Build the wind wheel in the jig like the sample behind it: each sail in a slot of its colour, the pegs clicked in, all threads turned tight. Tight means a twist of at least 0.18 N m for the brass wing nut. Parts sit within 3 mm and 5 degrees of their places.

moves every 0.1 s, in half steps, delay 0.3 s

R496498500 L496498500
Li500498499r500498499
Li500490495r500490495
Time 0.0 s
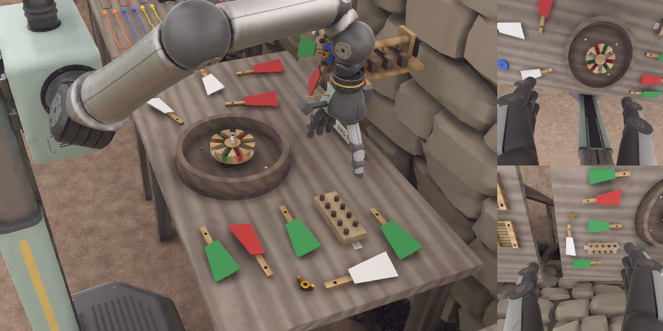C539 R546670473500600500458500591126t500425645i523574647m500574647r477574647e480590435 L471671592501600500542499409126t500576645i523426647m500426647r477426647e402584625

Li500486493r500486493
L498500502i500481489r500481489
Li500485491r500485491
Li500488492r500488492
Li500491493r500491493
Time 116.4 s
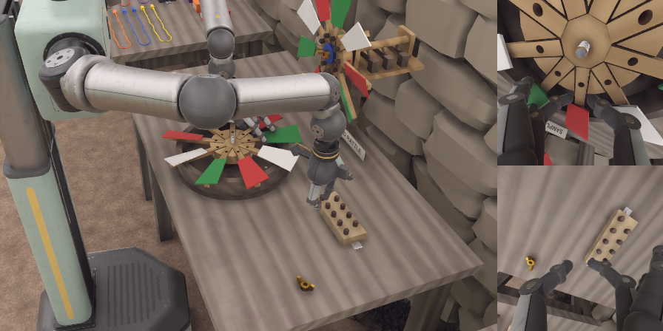C539 R545727496504600506557493582022t500480645i523602629m500519646r477600632e481631456 L500741590532594511424518562021t500520644i523423646m500482646r477424646e465636644

hold
hold
hold
R502492480500506500500 L498474502
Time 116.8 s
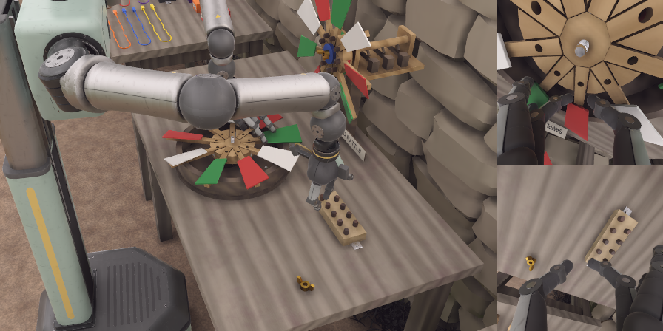C539 R545727496504600506557493582022t500480645i523602629m500519646r477600632e481631456 L500741590532594511424519562021t500520644i523423646m500482646r477424646e465636644

R505488458500512500500 L498448506500498502500e492464506
R505494450500514500500 L499440530494484512500i500490495m500499500r500489494e479462538
R505504456500512500500 L503446558486470522500t500502500i500483490m500497500r500482490e467476567
R502506476 L504458576477464528500t500506501i500483489m500494501r500481488e458492581
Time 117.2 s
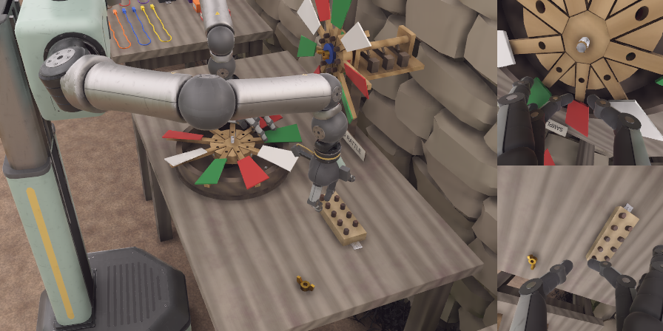C539 R546726493504600506560493580022t500480645i523602629m500519646r477600632e481631455 L500738591532594511424518562021t500520644i523423646m500482646r477424646e465635645

R500502496498502500500 L504472576477464526500t500510501i500485489m500491501r500487491e458500575
L503484558482472520500t500512500i500490492m500489500r500491493e469508553
L499492536488482512500t500513500m500488500r500494495e481506530
L498496516494490506500t500513500i500497497m500488500
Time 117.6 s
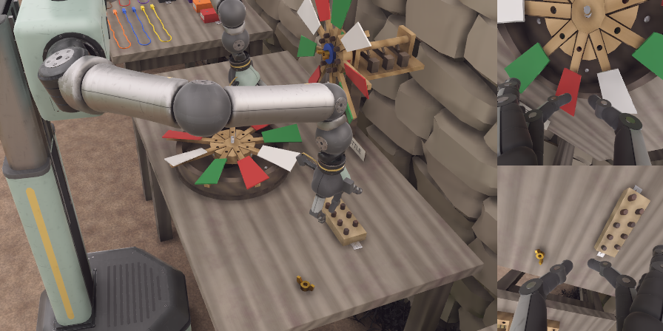C539 R547727485504600506565493576022t500480645i523602629m500519646r477600632e479632452 L501728603515599505410511543027t500523645i523407636m500478647r477406636e458629657

Lt500512500m500489500r500498498
Li500498499
Lr500499499
hold
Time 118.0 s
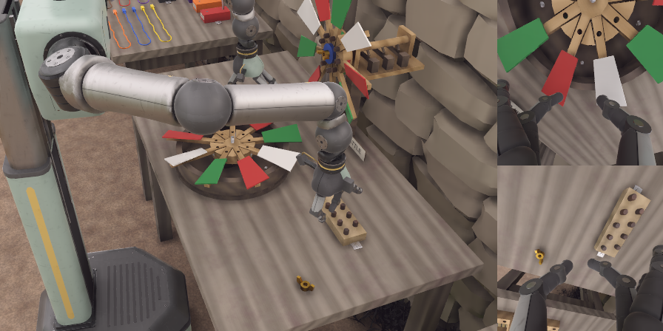C539 R547727485504600505565493576022t500480645i523602629m500519646r477600632e479632452 L501726609507600498405507531059t500539645i523399630m500462647r477398630e453630665

hold
R496496502 Lm500499500
R496496504
hold
hold
